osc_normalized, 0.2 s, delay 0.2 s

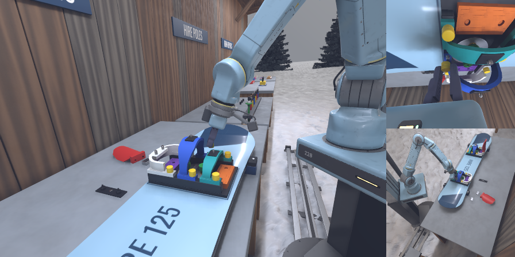R 537 -54 122, 30 -15 -94, 42 91 -1, 15. Base. Camera 715 425 325, -25 -92 -30, -96 28 -7

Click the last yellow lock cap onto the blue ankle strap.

[0.020, 0.000, -0.027, 0.000, -0.010, -0.001, 0.76, 0.000, 0.000, 0.000]
